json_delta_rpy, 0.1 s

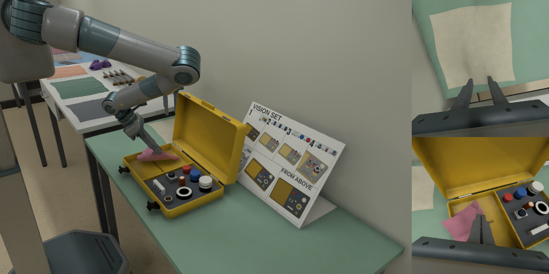R 420 -229 76, 50 -27 -82, -48 -88 0, 3. L 684 118 58, 0 0 -100, -99 10 0, 43. Base. Camera -88 -1262 743, 52 72 -47, 81 -58 1

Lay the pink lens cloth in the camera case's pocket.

{"right": {"position": {"x": -0.3, "y": -2.0, "z": -0.3}, "rotation": {"roll": -0.2, "pitch": -0.1, "yaw": -0.1}, "grip": 0.00}}
